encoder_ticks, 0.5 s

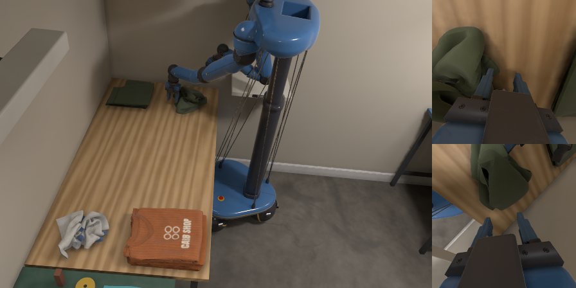R joints 7 -26 143 1 -95 -77, 334 -246 201, 37 -4 -93, 87 -34 36, 55. L joints -37 40 34 0 -74 120, 532 -120 45, 1 -1 -100, 99 -11 1, 46. Torso joints 776. Base. Camera -34 1851 1479, 9 -75 -66, -97 -20 10
2132,1748,3676,2055,970,1172,55,1631,2508,2438,2047,1206,3416,46,776,0,0,2048

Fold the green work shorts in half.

2131,1748,3677,2055,970,1172,55,1625,2528,2356,2046,1259,3425,46,776,0,0,2048
